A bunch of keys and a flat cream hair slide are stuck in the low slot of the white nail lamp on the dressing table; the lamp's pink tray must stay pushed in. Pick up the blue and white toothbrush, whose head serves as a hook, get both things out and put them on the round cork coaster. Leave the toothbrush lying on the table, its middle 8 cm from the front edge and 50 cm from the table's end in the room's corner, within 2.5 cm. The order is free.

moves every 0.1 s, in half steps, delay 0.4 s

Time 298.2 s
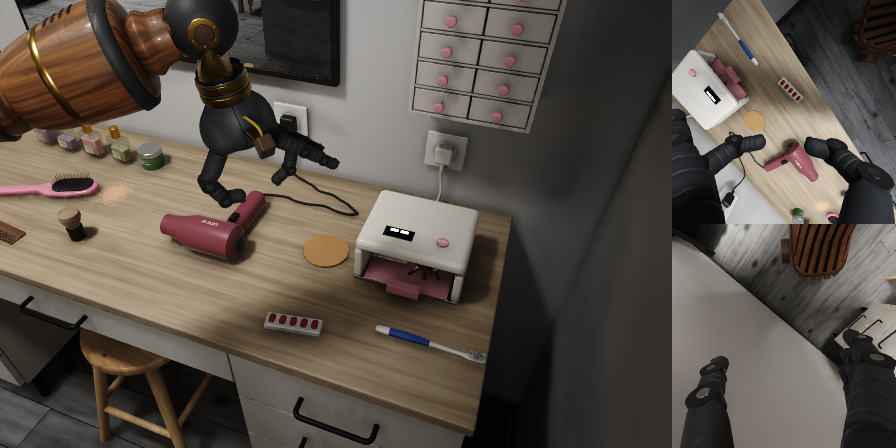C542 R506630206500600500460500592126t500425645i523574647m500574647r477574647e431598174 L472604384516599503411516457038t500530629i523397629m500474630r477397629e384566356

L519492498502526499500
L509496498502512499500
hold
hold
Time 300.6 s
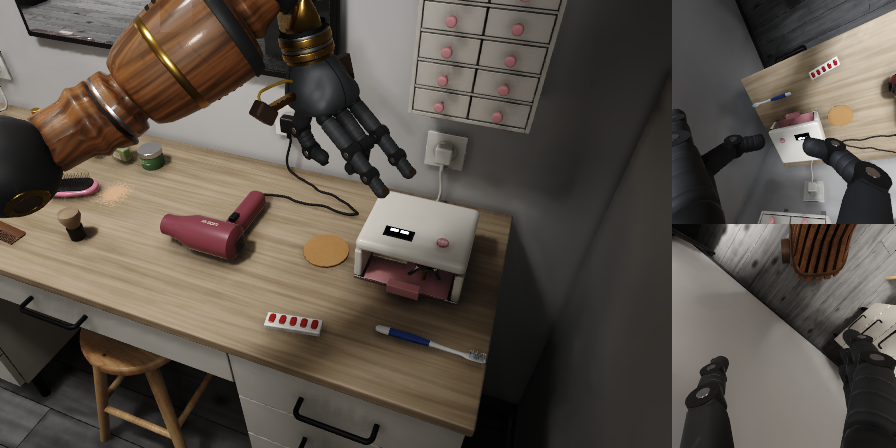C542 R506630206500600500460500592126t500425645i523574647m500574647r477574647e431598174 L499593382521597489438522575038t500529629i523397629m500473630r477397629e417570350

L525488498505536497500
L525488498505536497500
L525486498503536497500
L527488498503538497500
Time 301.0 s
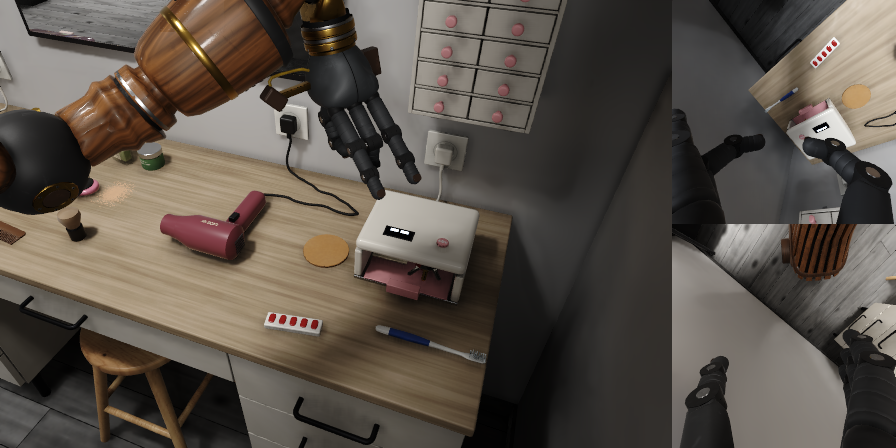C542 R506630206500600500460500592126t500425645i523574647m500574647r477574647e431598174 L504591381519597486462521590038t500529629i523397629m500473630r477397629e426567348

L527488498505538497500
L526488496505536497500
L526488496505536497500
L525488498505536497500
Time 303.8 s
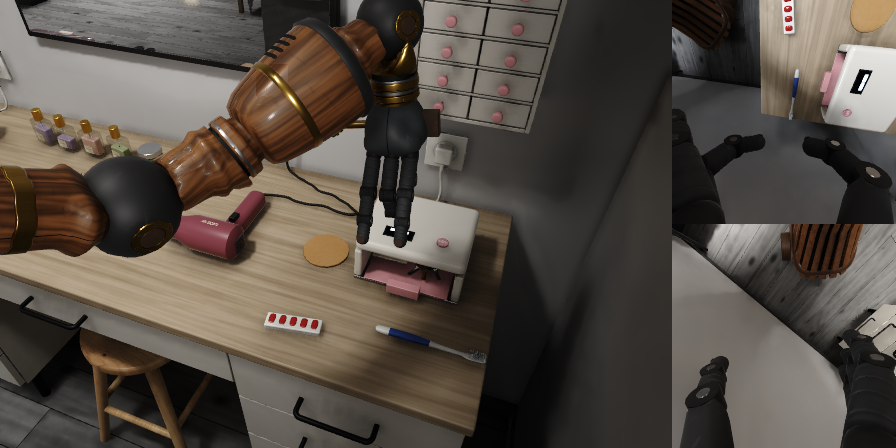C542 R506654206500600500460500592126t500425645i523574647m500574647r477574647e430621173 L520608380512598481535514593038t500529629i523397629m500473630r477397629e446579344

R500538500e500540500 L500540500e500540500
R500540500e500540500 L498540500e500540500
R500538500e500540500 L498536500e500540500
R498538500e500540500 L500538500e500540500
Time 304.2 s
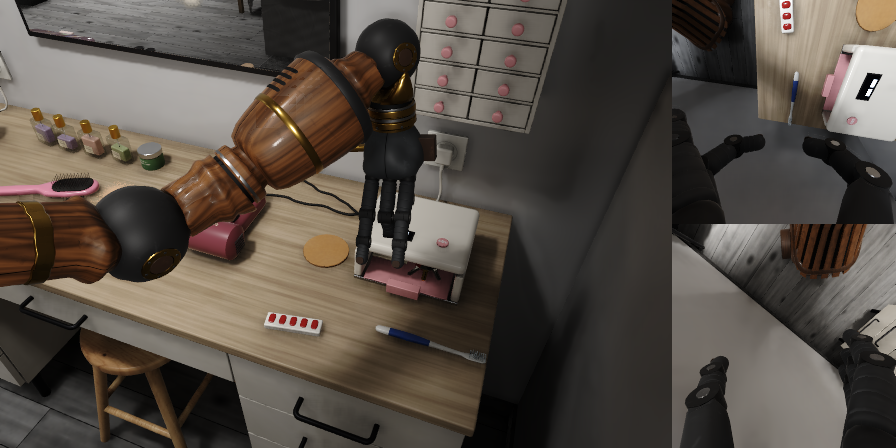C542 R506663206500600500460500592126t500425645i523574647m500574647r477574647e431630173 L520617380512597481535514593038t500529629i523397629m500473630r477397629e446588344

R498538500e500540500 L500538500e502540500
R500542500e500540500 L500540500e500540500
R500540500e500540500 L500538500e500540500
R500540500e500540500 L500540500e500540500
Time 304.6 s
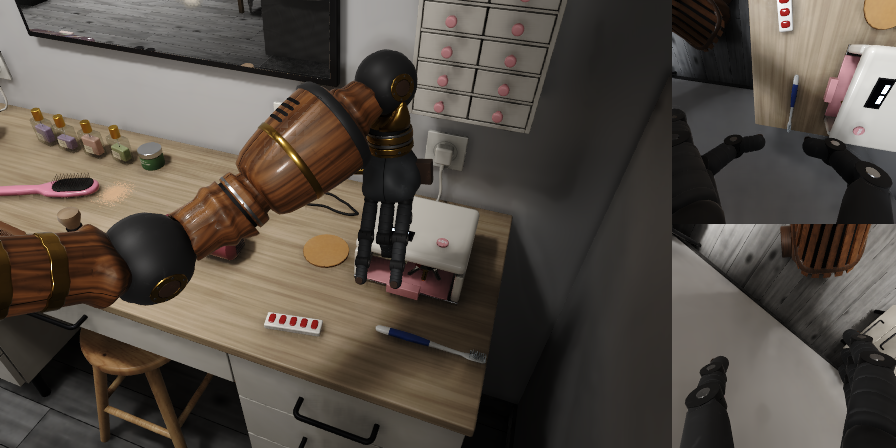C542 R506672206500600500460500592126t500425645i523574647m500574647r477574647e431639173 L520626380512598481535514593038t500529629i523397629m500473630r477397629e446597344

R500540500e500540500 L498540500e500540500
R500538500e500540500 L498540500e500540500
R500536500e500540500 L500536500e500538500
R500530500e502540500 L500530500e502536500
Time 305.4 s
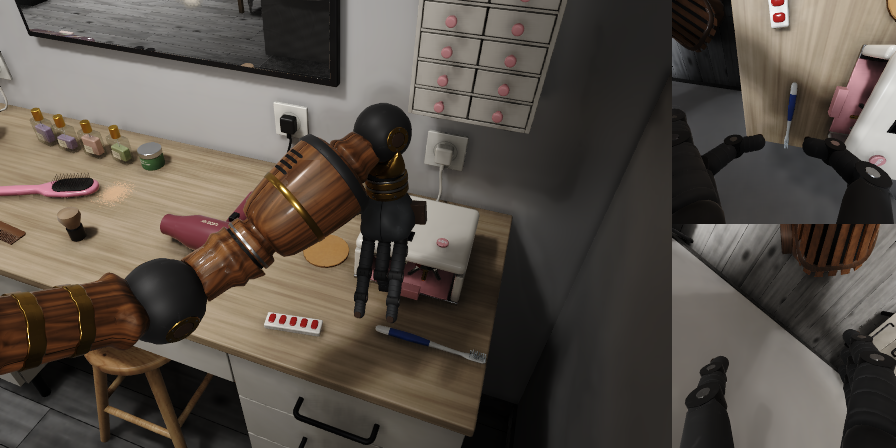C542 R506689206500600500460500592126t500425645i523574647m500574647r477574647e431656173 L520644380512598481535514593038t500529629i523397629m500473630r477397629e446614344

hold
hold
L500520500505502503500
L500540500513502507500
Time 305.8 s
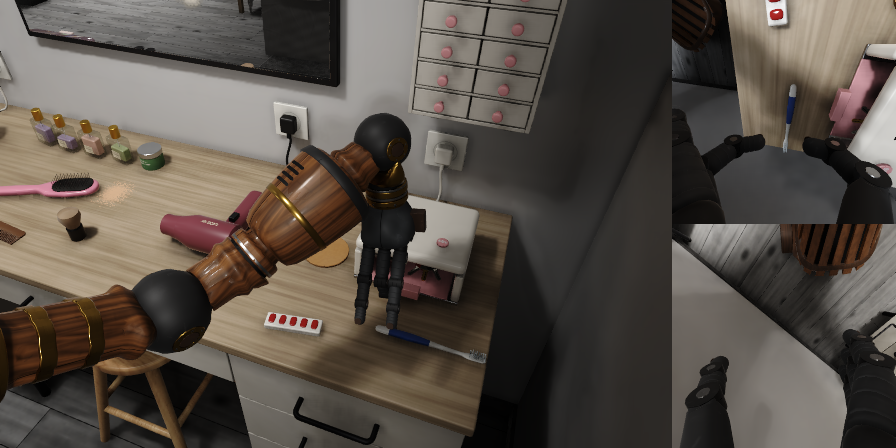C542 R506692206500600500460500592126t500425645i523574647m500574647r477574647e431661174 L520646380512598481535514593038t500529629i523397629m500473630r477397629e447618344

L500562500518502512500
L502574500522504513500
L502566500520504511500
L500546500515502508500
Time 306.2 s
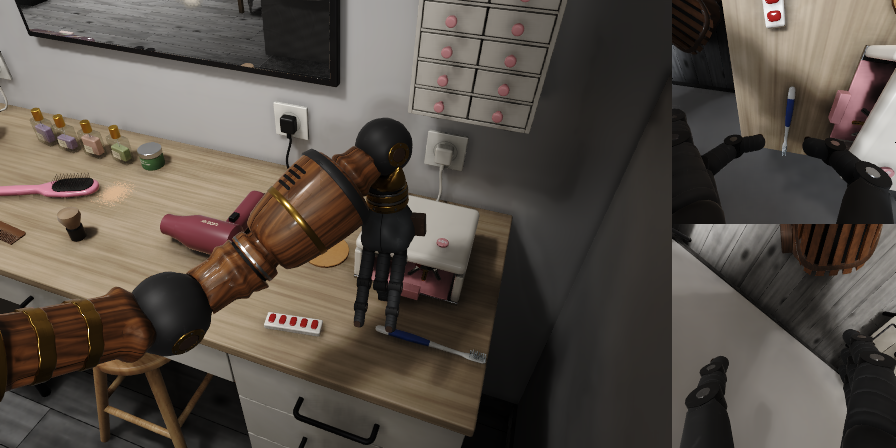C542 R506692206500600500460500592126t500425645i523574647m500574647r477574647e431661174 L520649380510598484536512593038t500529629i523397629m500473630r477397629e447619343

L500522500509500504500
hold
hold
hold
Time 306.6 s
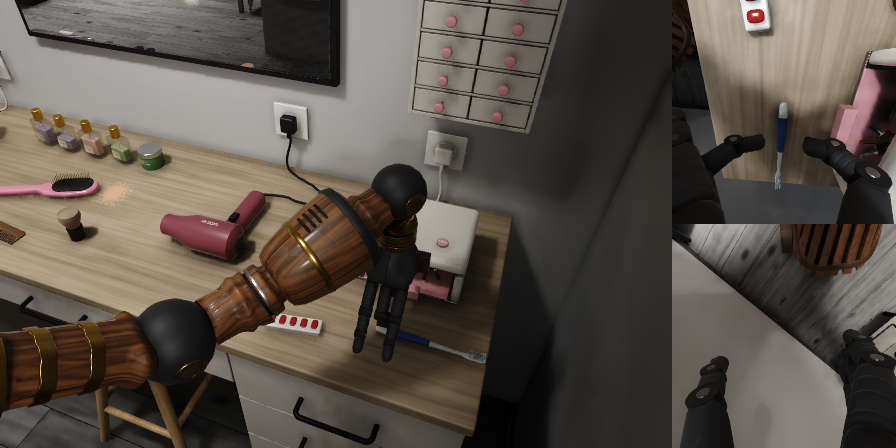C542 R506692206500600500460500592126t500425645i523574647m500574647r477574647e431661174 L520663380501600497537502593038t500529629i523397629m500473630r477397629e448624337

L498514500
L500528500
L500536500
L501538502
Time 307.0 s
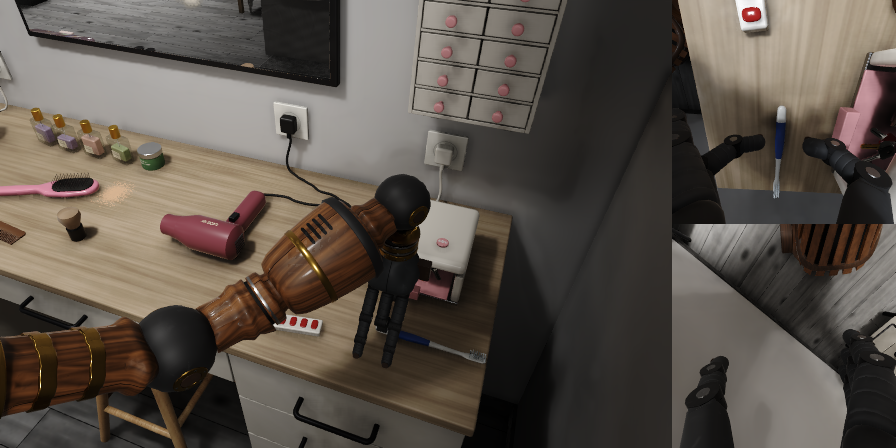C542 R506692206500600500460500592126t500425645i523574647m500574647r477574647e431661174 L520665380500600500537500593038t500529629i523397629m500473630r477397629e449625335

L500534500
L500526500
L500522500
L500518500
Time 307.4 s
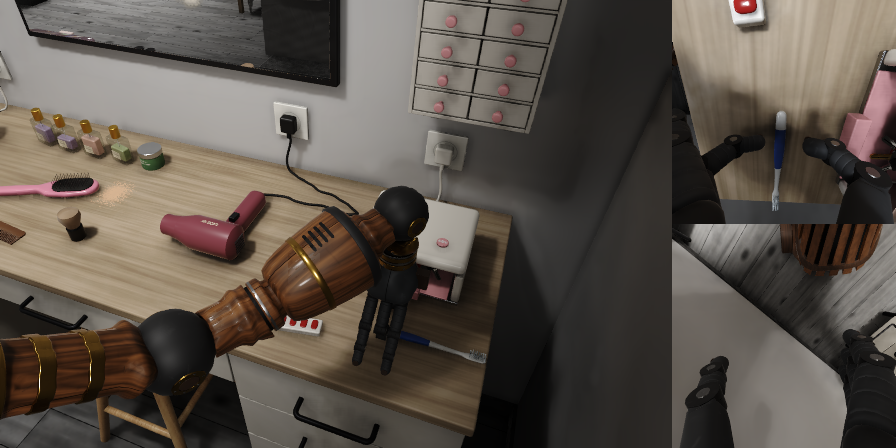C542 R506692206500600500460500592126t500425645i523574647m500574647r477574647e431661174 L520671381500600500537500593038t500529629i523397629m500473630r477397629e448626335

L500510500
hold
hold
hold
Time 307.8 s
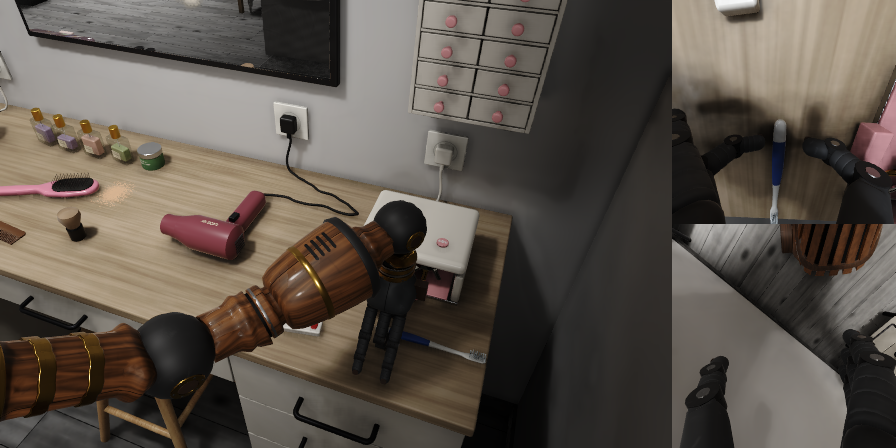C542 R506692206500600500460500592126t500425645i523574647m500574647r477574647e431661174 L520677381500600500537500593038t500529629i523397629m500473630r477397629e448627334

hold
L498500500
L498502500
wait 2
L500500500
hold
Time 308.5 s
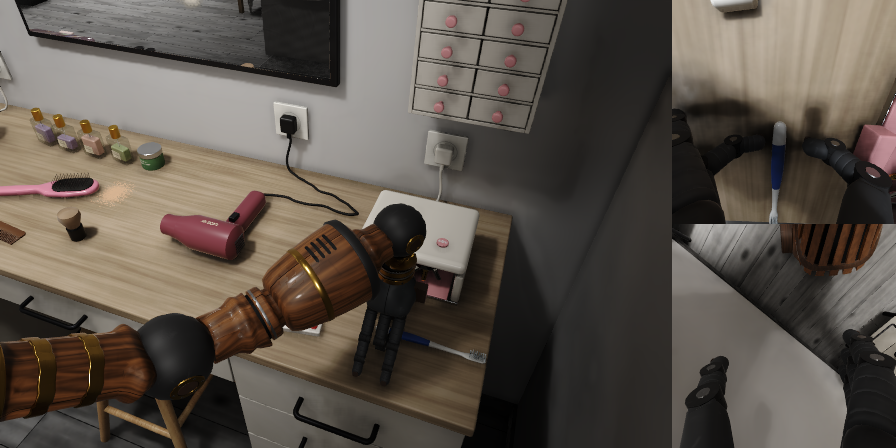C542 R506692206500600500460500592126t500425645i523574647m500574647r477574647e431661174 L520678381500600500537500593038t500529629i523397629m500473630r477397629e448627334

hold
hold
L500500500
L500502500
hold
hold
Lm500500501
hold
hold
L500502500t500495500m500505500
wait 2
Lt500497500m500504500
Lm500504500
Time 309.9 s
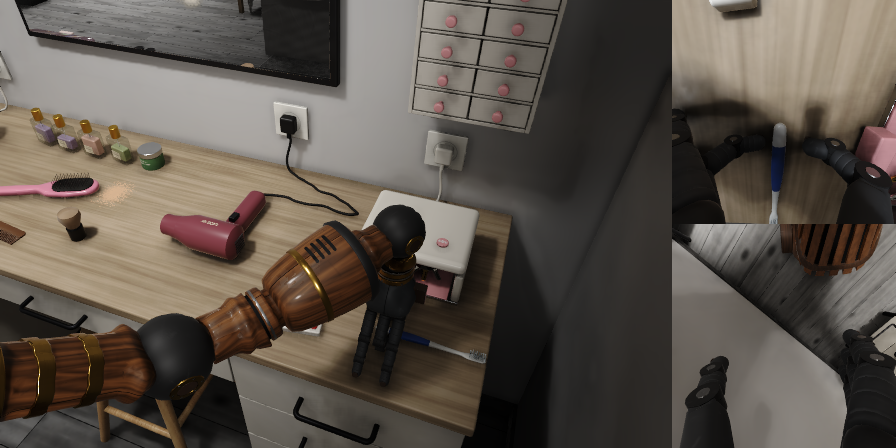C542 R506692206500600500460500592126t500425645i523574647m500574647r477574647e431661174 L520679381500600500537500593038t500529629i523397629m500473630r477397629e448627334

Lt500498500m500504500
Lt500497500m500504500
Lt500496500m500504500
L500502498m500504500
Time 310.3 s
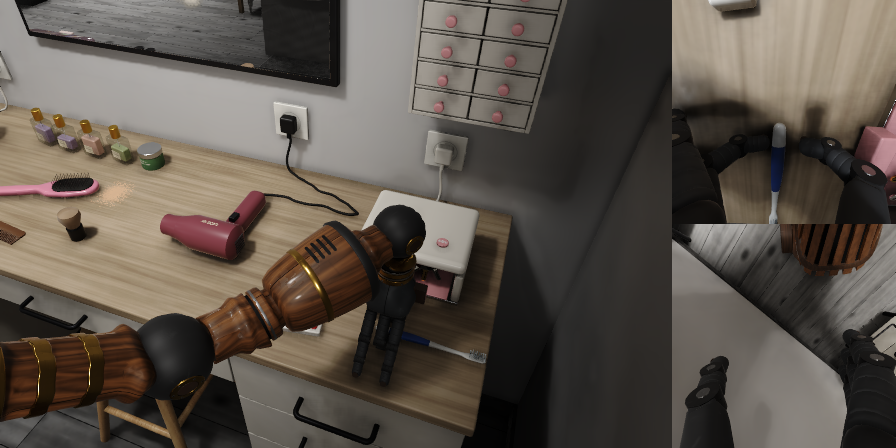C542 R506692206500600500460500592126t500425645i523574647m500574647r477574647e431661174 L520679381500600500537500593029t500524629i523397629m500478630r477397629e448627334

Lt500496500m500504500
Lm500504501
Lt500496501m500504501
Lm500504501
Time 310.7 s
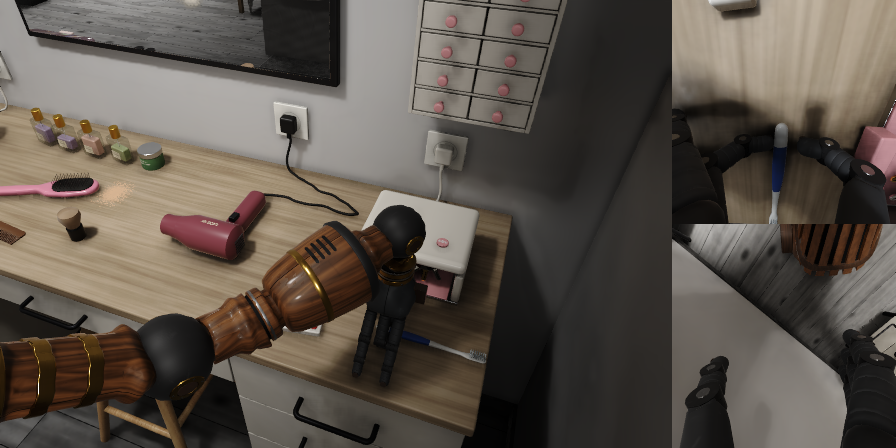C542 R506692206500600500460500592126t500425645i523574647m500574647r477574647e431661174 L520679381500600500537500593022t500522629i523397629m500482630r477397629e448627334

Lt500496500m500505500
Lt500496500m500505500
Lt500498499m500504498
Lt500493495i500504503m500512492r500504503
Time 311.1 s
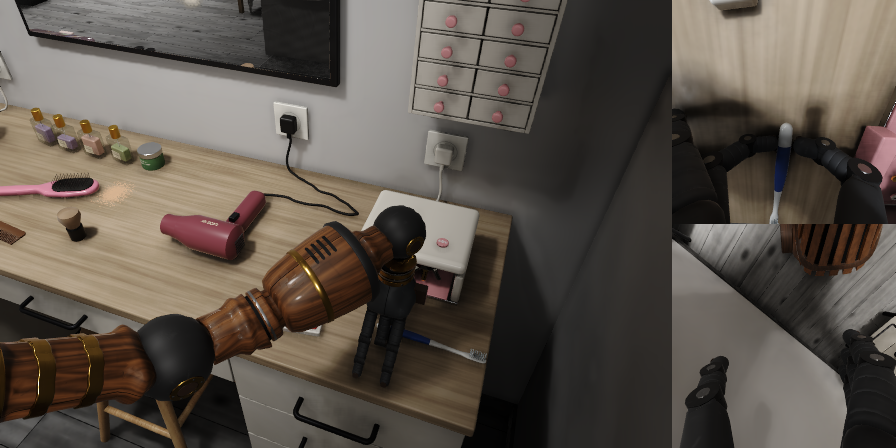C542 R506692206500600500460500592126t500425645i523574647m500574647r477574647e431661174 L520679381500600500537500593014t500519629i523397629m500487630r477397629e448627334

L498502501t500488492i500506505m500520486r500506505
Lt500487491i500506505m500521485r500506505
Lt500486492i500506505m500520487r500506505
L500500502500500500500t500487493i500506505m500517490r500506505
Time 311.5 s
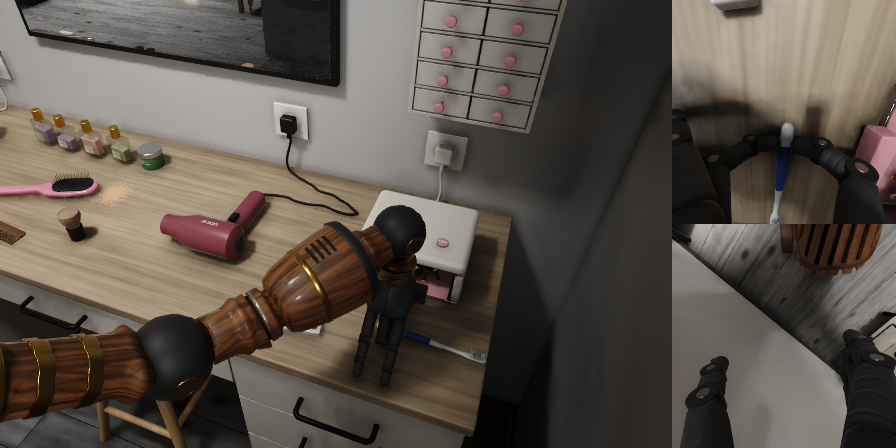C542 R506692206500600500460500592126t500425645i523574647m500574647r477574647e431661174 L520678381500600500537500593010t500517629i523397629m500489631r477397629e448627334

Lt500490495i500506505m500514493r500506505
Lt500493496i500506505m500511495r500506505
hold
Lt500493496i500504503m500511494r500504503
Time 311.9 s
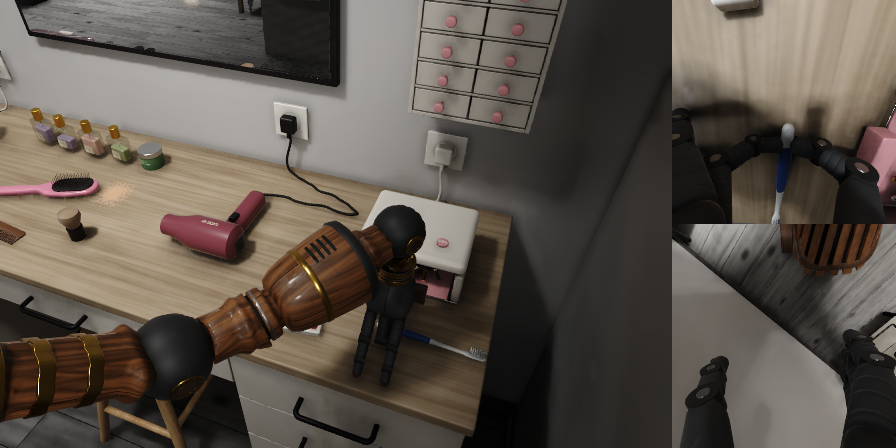C542 R506692206500600500460500592126t500425645i523574647m500574647r477574647e431661174 L520679380500600500537500593006t500515628i523401632m500492629r477401632e448627334

L500492500
L500478502
L498468500502492499500
L496462491501480496500
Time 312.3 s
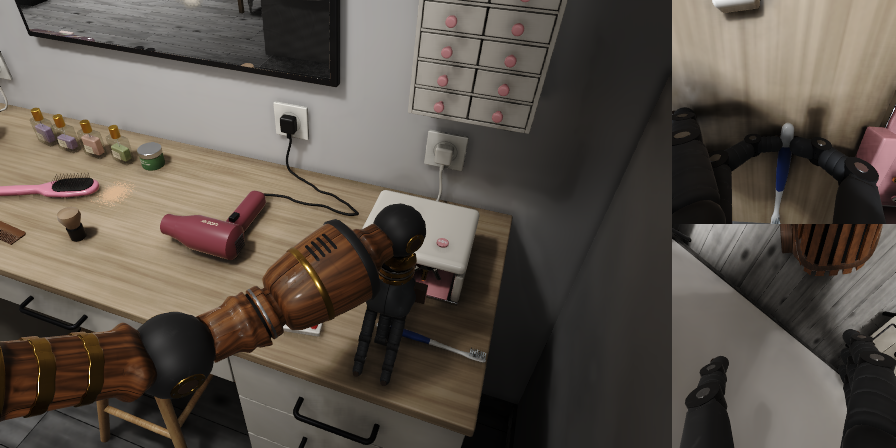C542 R506692206500600500460500592126t500425645i523574647m500574647r477574647e431661174 L520678380500600499537501593007t500515629i523403634m500491630r477403634e448626334

L493468484499472494500
L490480481499466494500t500490495m500514492
L490490481499464494500
L490496481499466494500t500489494m500515491
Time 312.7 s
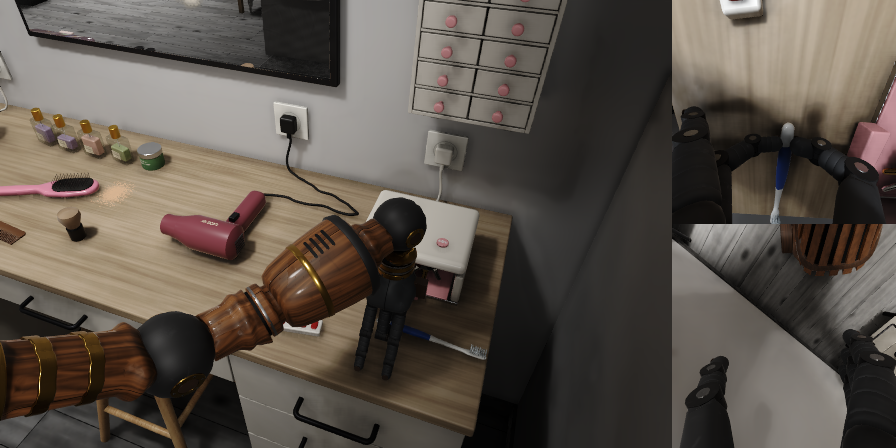C542 R506692206500600500460500592126t500425645i523574647m500574647r477574647e431661174 L520675380500600500535500594007t500515629i523409638m500491630r477408638e448627335

L492498482499466494500
L492498482497464493500t500488493i500499499m500517490r500499499
L490498481497464493500
L490500481499466494500i500499499m500518489r500499499
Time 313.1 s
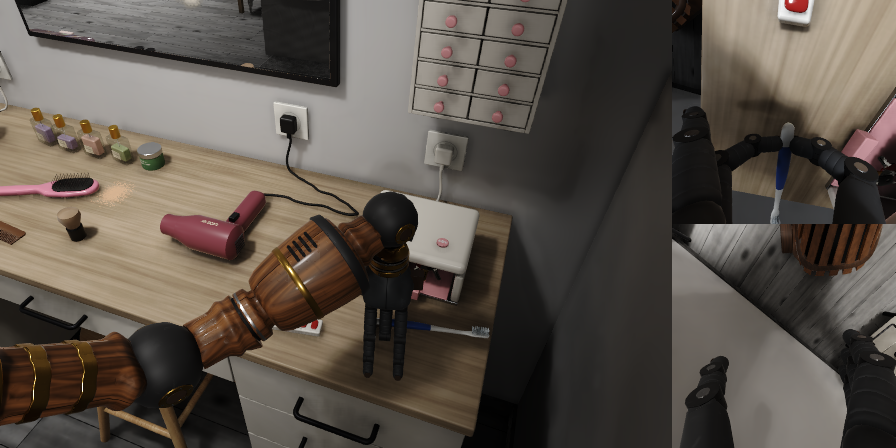C542 R506692206500600500460500592126t500425645i523574647m500574647r477574647e431661174 L518670377505600500511499599006t500515629i523409639m500491630r477409639e443631334

L492500482499466494500t500487492m500519488
L492498482497466493500
L490498481497466493500t500486491i500497498m500520487r500497498
L490498481499464494500
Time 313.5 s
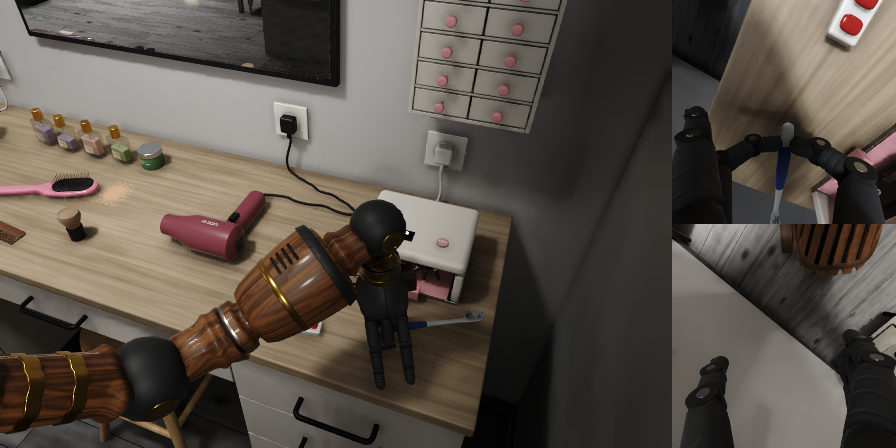C542 R506692206500600500460500592126t500425645i523574647m500574647r477574647e431661174 L516669373510600501484500599006t500515629i523411640m500491630r477411640e439636332

L490500479499464494500t500485490i500498499m500521485r500498499
L492498480497466493500
L492498482497466493500
L490498481499466494500
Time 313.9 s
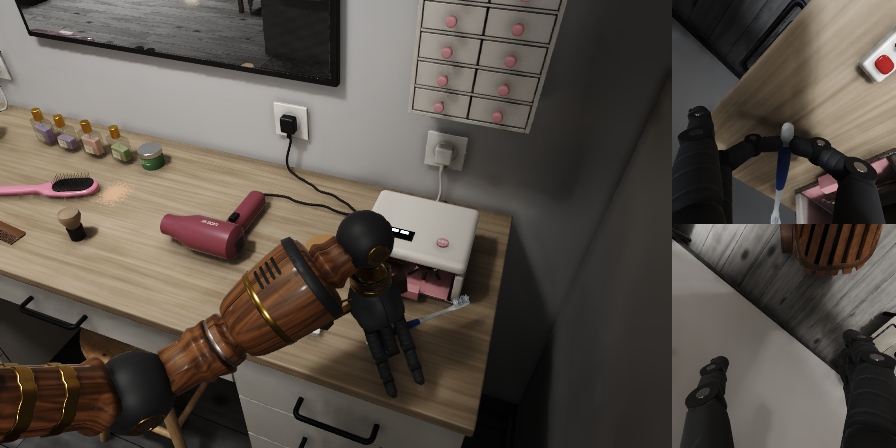C542 R506692206500600500460500592126t500425645i523574647m500574647r477574647e431661174 L514669369514599503460503591006t500515629i523412641m500491630r477412641e434640330

L490500481499466496500
L490500479499464496500
L492500480499464494500
L492498482499466494500
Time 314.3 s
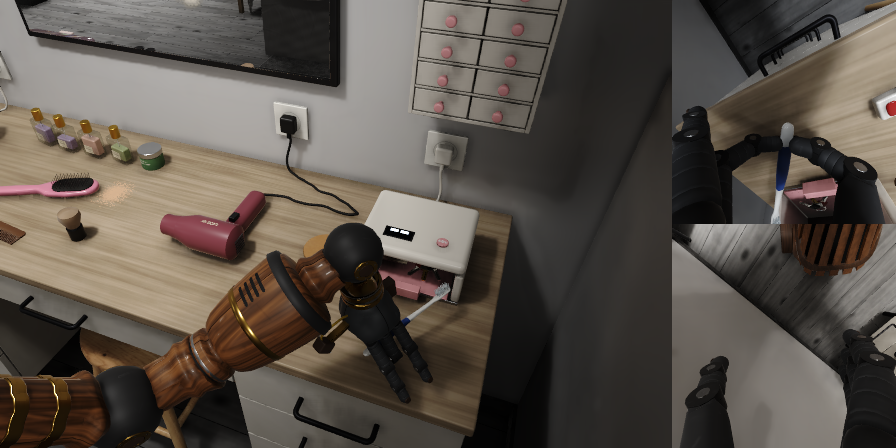C542 R506692206500600500460500592126t500425645i523574647m500574647r477574647e431661174 L512669365518598507437506577006t500515629i523411640m500491630r477411640e430644327

L492498484499468494500
L493498484499472494500
L494500488499482496500
hold
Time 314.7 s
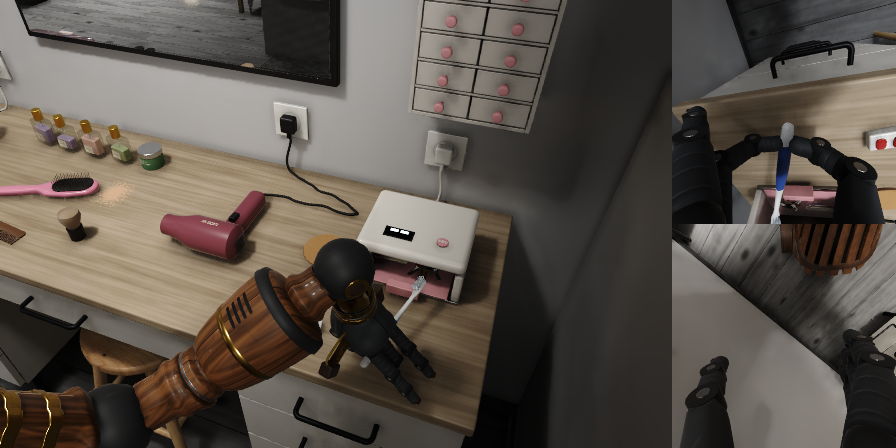C542 R506692206500600500460500592126t500425645i523574647m500574647r477574647e431661174 L511669360520597511419510558006t500515629i523410640m500491630r477410640e427648323

L498500500500498500500
L500500500
hold
L495496505494500499500
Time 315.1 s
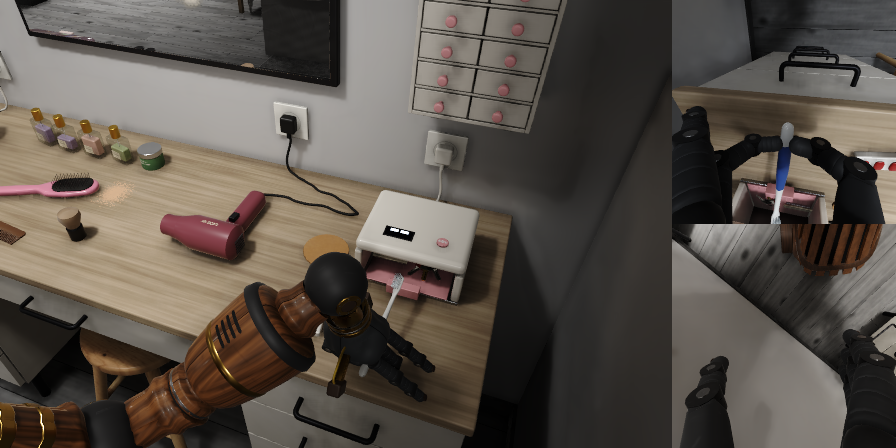C542 R506692206500600500460500592126t500425645i523574647m500574647r477574647e431661174 L509669357521597515409514540006t500515629i523410640m500491630r477410640e425650319

L487490513484500496500
L480484524475500492500
L474480531467498490500
L472476530463498489500
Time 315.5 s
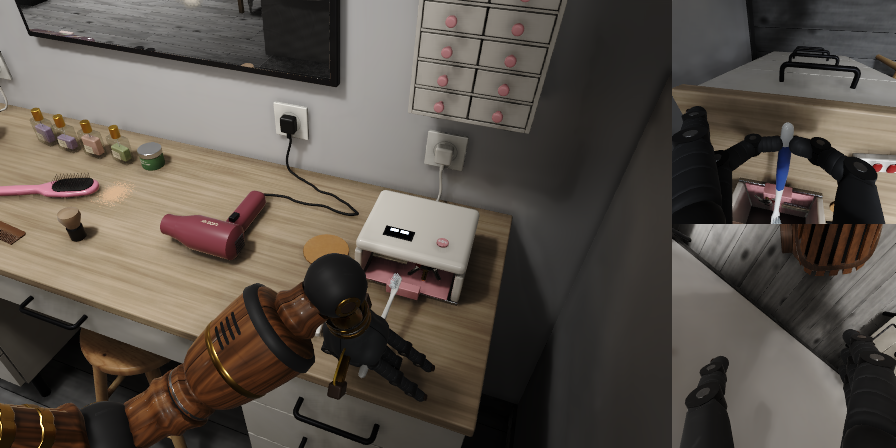C542 R506692206500600500460500592126t500425645i523574647m500574647r477574647e431661174 L509669357521597515409514539006t500515629i523410640m500491630r477410640e425650319

L470476530463498489500
L472476532463498489500
L475478537463498489500
L485482546469498491500
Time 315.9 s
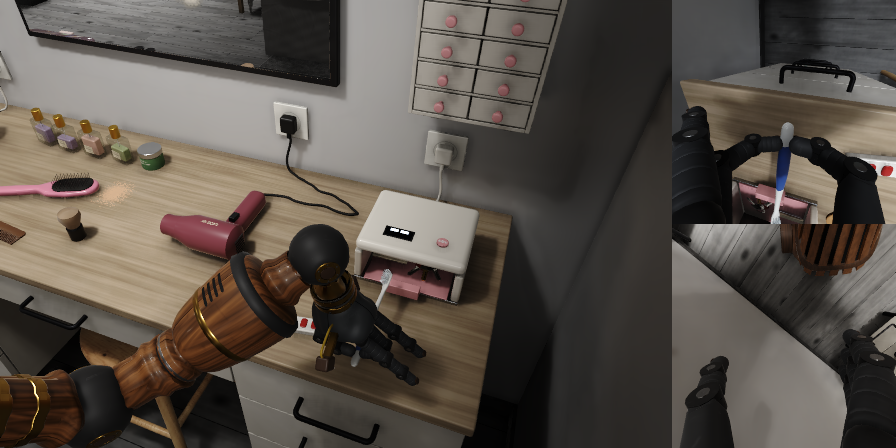C542 R506692206500600500460500592126t500425645i523574647m500574647r477574647e431661174 L505666361525597499410524535006t500515629i523410640m500491630r477410640e418646332

L497488557477500493500
L511496560487500495500
L519502560494500499500
L522504556
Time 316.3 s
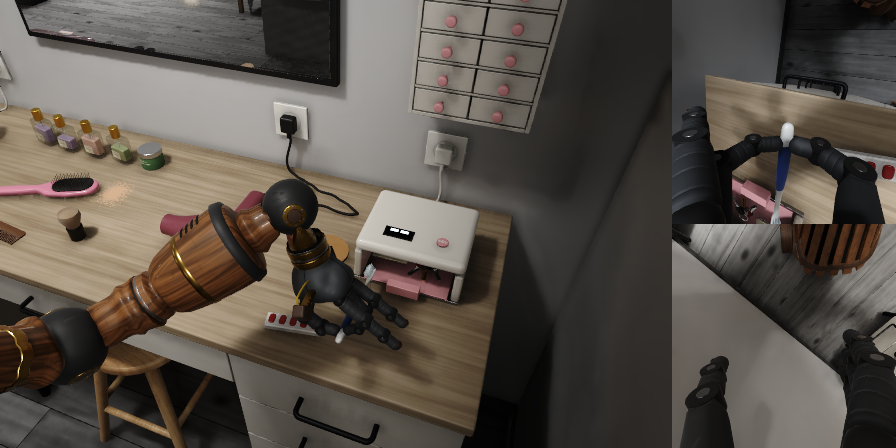C542 R506692206500600500460500592126t500425645i523574647m500574647r477574647e431661174 L500661368533591474412539525006t500515629i523410640m500491630r477410640e408637348

L520504554
L518506547498500501500
L514508536491500504500
L507508522485504505500t500485489i500501501m500522486r500501501
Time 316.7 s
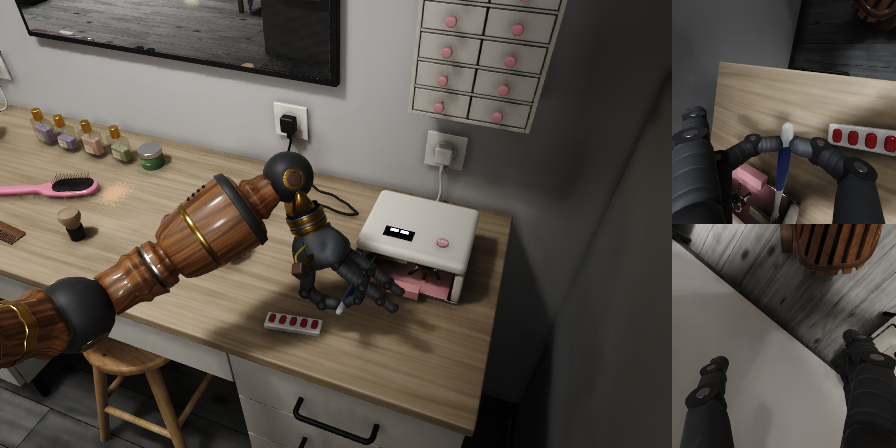C542 R506692206500600500460500592126t500425645i523574647m500574647r477574647e431661174 L501660380536586463413545520006t500515629i523410640m500491630r477410640e413630353

L503504507480508506500
L496502489483508504500
L491500477491504502500
L488500473
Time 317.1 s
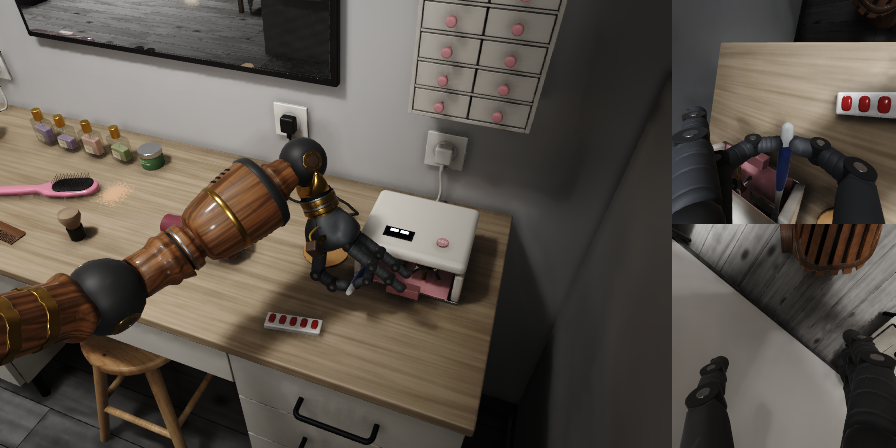C542 R506692206500600500460500592126t500425645i523574647m500574647r477574647e431661174 L505662390534585459412544519006t500515629i523410640m500491630r477410640e424623355

L486498470
L486500470
L488500471
L490500471
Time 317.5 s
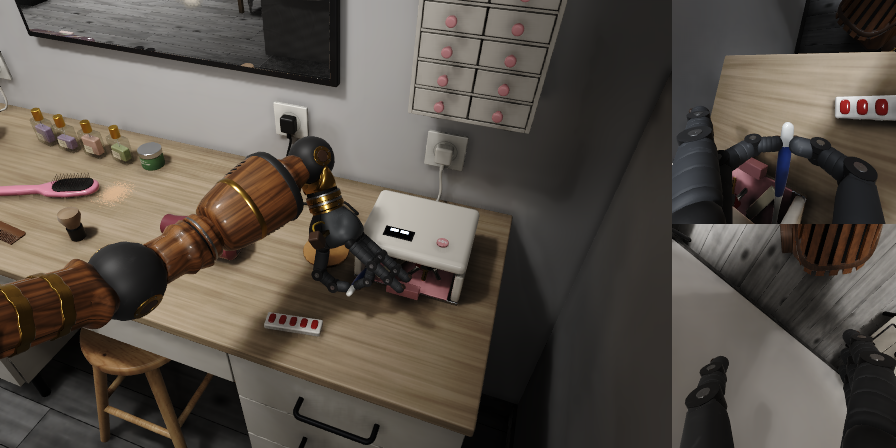C542 R506692206500600500460500592126t500425645i523574647m500574647r477574647e431661174 L505662389530580448412544518006t500515629i523413641m500491630r477413641e430618355

L488500471
L488498471
L488500471
L488502471
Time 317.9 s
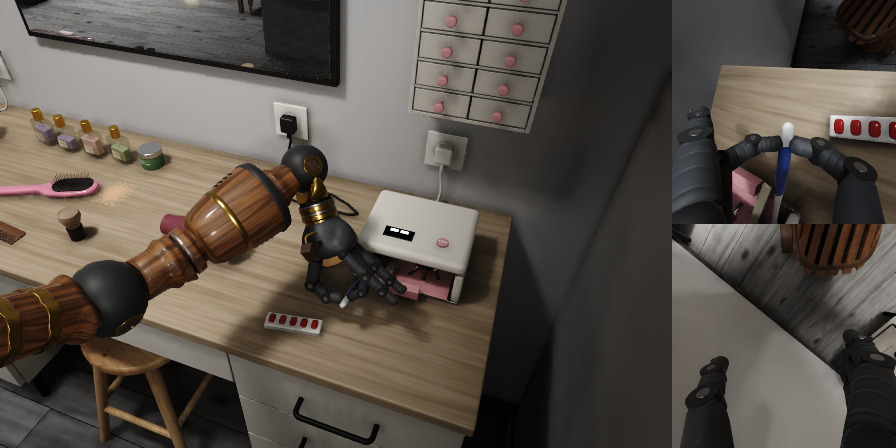C542 R506692206500600500460500592126t500425645i523574647m500574647r477574647e431661174 L502662383530580449412544518006t500515629i523413641m500491630r477413641e423625354

L490502471
L490502471
L488502471
L490496473502498499500
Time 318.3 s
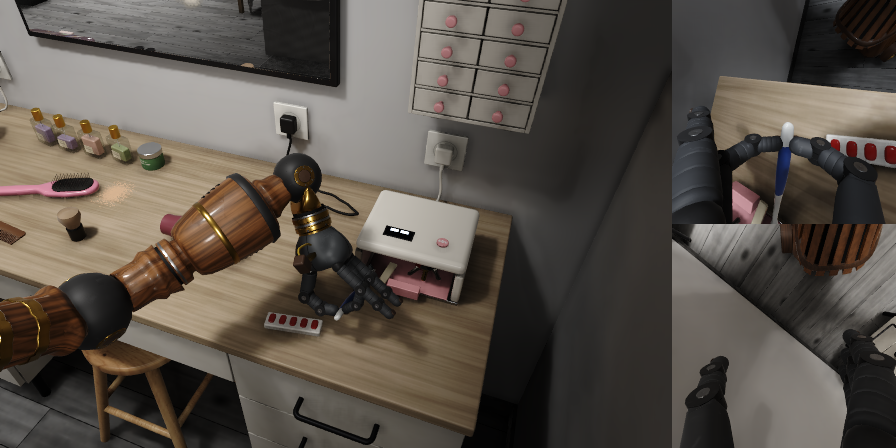C542 R506692206500600500460500592126t500425645i523574647m500574647r477574647e431661174 L500662376530580449412544518006t500515629i523413641m500491630r477413641e417629353

L491486475508494494500
L491476477513492489500t500484488m500521487
L492470482515490487500
L496474489511492490500
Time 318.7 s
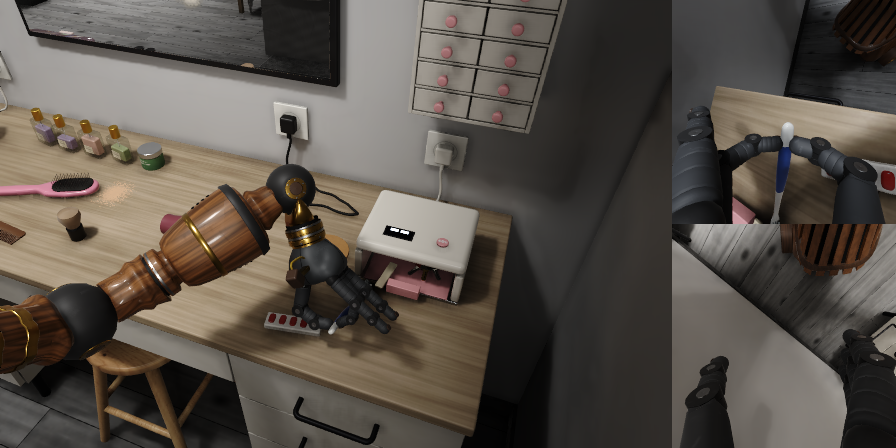C542 R506692206500600500460500592126t500425645i523574647m500574647r477574647e431661174 L497663370530580449412544518006t500515629i523413641m500491630r477413641e411632351

L499488496503496495500
hold
hold
hold
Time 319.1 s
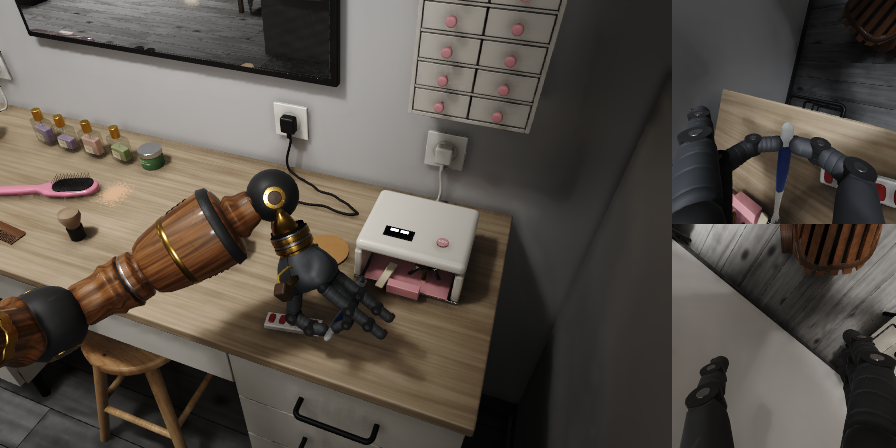C542 R506692206500600500460500592126t500425645i523574647m500574647r477574647e431661174 L496658365538582458414548517006t500515629i523413641m500491630r477413641e400633352

L516498493
L536498488
L559500483501500502500
L575500479
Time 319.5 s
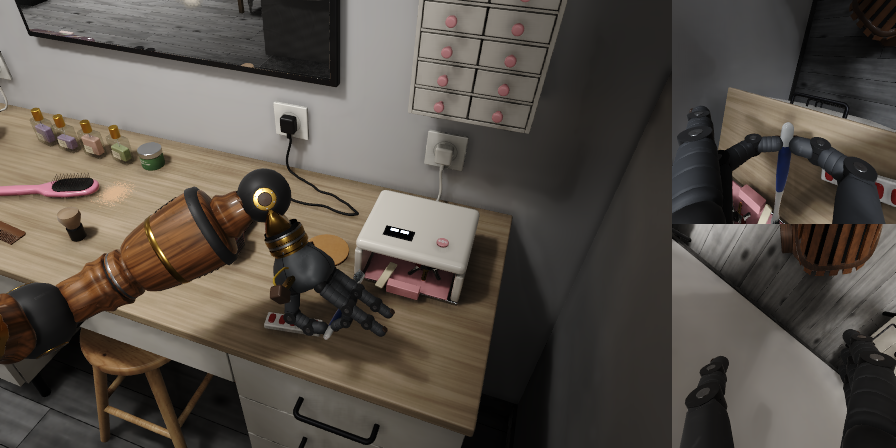C542 R506692206500600500460500592126t500425645i523574647m500574647r477574647e431661174 L496657365541582460415550516006t500515629i523413641m500491630r477413641e397633353

L584498474501500502500
L584498476501500502500
L580498484501500502500
L575500495501500502500
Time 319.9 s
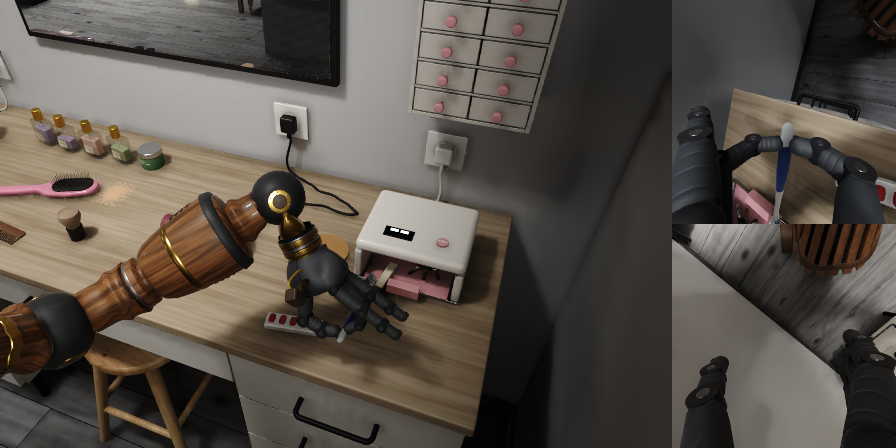C542 R506692206500600500460500592126t500425645i523574647m500574647r477574647e431661174 L503657363540582460415550516006t500515629i523413641m500491630r477413641e407636349

L560504514
L544506533500500502500
L529506544498500501500
L520506546
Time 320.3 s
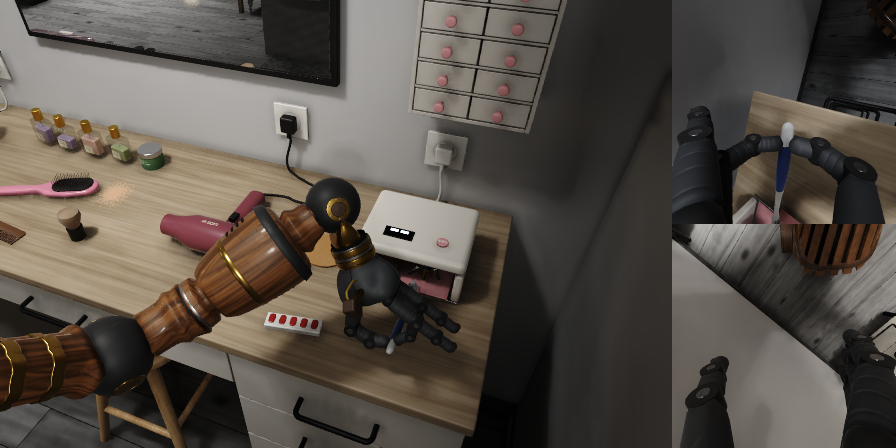C542 R506692206500600500460500592126t500425645i523574647m500574647r477574647e431661174 L521657358539583460414548517006t500515629i523413641m500491630r477413641e428636340

L515510542498500500500
L513514534496498501500
L508512518491496502500
L504506507487494501500
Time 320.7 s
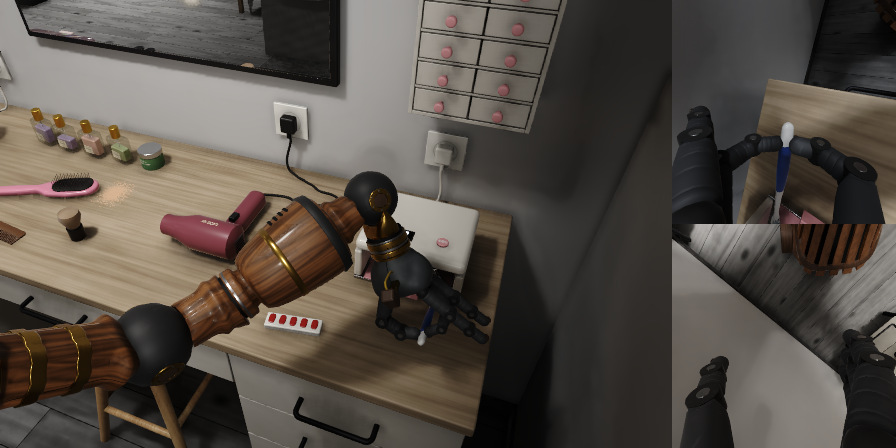C542 R506692206500600500460500592126t500425645i523574647m500574647r477574647e431661174 L532658364537583459413547517006t500515629i523413641m500491630r477413641e441628340

L504502501489482502500
L507498497494470501500
L511496498496464501500
L514496501498462500500
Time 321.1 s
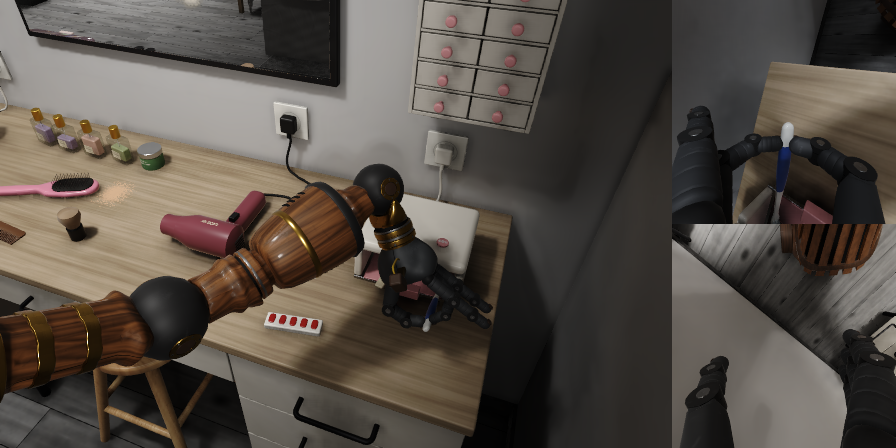C542 R506692206500600500460500592126t500425645i523574647m500574647r477574647e431661174 L534661370536582455413546514006t500515629i523413641m500491630r477413641e446619343

L517498506498464500500
L518496510498466500500
L515494514502470500500
L508494510508476502500
